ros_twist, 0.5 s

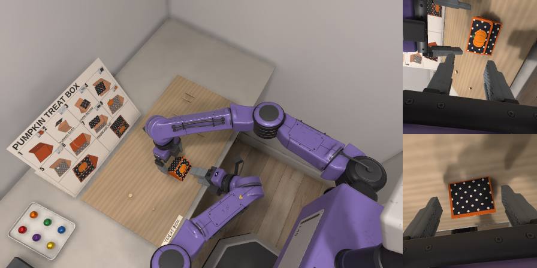R 584 -105 65, -20 -1 -98, 8 -100 0, 94. L 460 -94 116, 81 7 -58, -57 -7 -82, 47. Base. Camera 326 221 1074, 20 -42 -88, -83 -55 8

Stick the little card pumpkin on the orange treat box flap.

right_twist: {linear: {x: 0.026, y: 0.002, z: 0.126}, angular: {x: 0.00, y: 0.00, z: 0.00}}
right_gripper: {position: 0.094}
left_twist: {linear: {x: -0.002, y: 0.002, z: 0.004}, angular: {x: 0.00, y: 0.00, z: 0.00}}
left_gripper: {position: 0.047}
cmd_vel: {linear: {x: 0.000, y: 0.000}, angular: {z: 0.000}}
